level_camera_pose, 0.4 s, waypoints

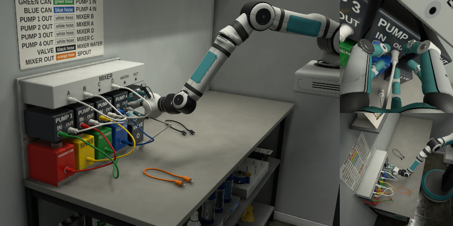R -137 442 1529, -81 24 54, 59 33 73, 49, tips 0 -33 147, 31 -10 147, 19 26 147, -19 26 147, -33 -10 147. Base. Camera 641, 1 29 96, 100 -3 0
R466610632419524554559533573049t500500500i500500500m500500500r500500500l500500500 B500500500

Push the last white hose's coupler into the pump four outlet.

R473601627409526532534500594056t500498500i503499500m502503500r498503500l496499499
